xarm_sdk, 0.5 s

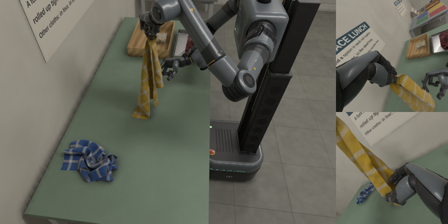R 479 195 185, 33 87 -37, 94 -35 0, 34, tips 17 22 123, 26 72 125, 6 72 125, -13 40 67. L 529 229 427, 13 -17 -98, -55 81 -21, 0, tips 16 -37 125, 24 -52 125, 6 -51 126, -14 -43 56. Base. Camera 391 1151 963, 5 -68 -73, -100 -8 1
right.set_servo_cartesian([479.2, 195.3, 185.4, 180.0, -68.1, 69.3])
right.set_gripper_position(301)
right.move_thumb(16.6, 21.7, 123.4)
right.move_index(25.8, 72.3, 125.1)
right.move_middle(5.6, 72.0, 124.6)
right.move_ring(-13.1, 40.2, 66.8)
left.set_servo_cartesian([529.0, 228.7, 426.7, -167.6, 0.6, -145.5])
left.set_gripper_position(0)
left.move_thumb(16.0, -36.9, 124.5)
left.move_index(23.9, -52.4, 125.0)
left.move_middle(5.6, -50.9, 125.9)
left.move_ring(-13.6, -42.8, 56.1)
base.move(0.0, 0.0, 0.0)

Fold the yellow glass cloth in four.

right.set_servo_cartesian([476.7, 206.6, 184.0, 180.0, -68.1, 69.3])
right.set_gripper_position(306)
right.move_thumb(16.6, 21.1, 123.8)
right.move_index(25.7, 72.4, 125.1)
right.move_middle(5.6, 72.0, 124.9)
left.set_servo_cartesian([529.0, 228.7, 426.8, -167.6, 0.6, -145.5])
left.move_thumb(18.4, -56.9, 117.7)
left.move_index(23.0, -43.2, 121.3)
left.move_middle(5.6, -40.4, 120.5)
left.move_ring(-13.4, -42.4, 56.3)
